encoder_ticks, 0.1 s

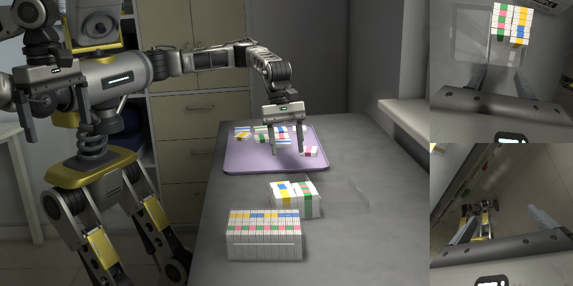R joints -6 113 33 114 -57 102 -144, 316 -342 308, 0 0 -100, 0 -100 0, 110. L joints 92 45 -95 91 -87 64 -12, 538 162 116, 24 -29 -92, -84 -54 -5, 58. Torso joints 366. Base. Camera 1012 -797 518, -56 76 -33, 82 57 -8
1979,3337,2425,3345,1394,3214,407,110,3094,2558,970,3088,1058,2778,1911,58,366,0,0,2048

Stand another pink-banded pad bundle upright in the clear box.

1979,3337,2425,3345,1395,3214,407,110,3142,2544,926,3053,1074,2868,1869,58,366,0,0,2048
